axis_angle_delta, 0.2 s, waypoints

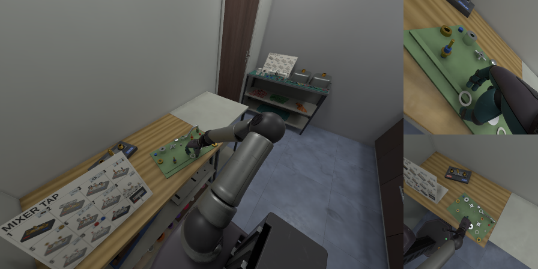R 407 -321 36, 2 0 -100, 99 17 2, 43, tips 15 18 124, 24 76 125, 6 76 125, -10 40 66, -21 39 60. Base. Camera -6 87 756, 46 -56 -68, -77 -64 0

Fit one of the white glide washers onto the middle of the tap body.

position: 0.0 0.0 -1.3; gripper: 4.4; thumb: 0.0 -0.1 0.0; index: 0.0 0.0 0.0; middle: 0.0 0.0 0.0; ring: 0.0 0.0 0.0; little: 0.0 0.0 0.0
base: 0.0 0.0 0.0
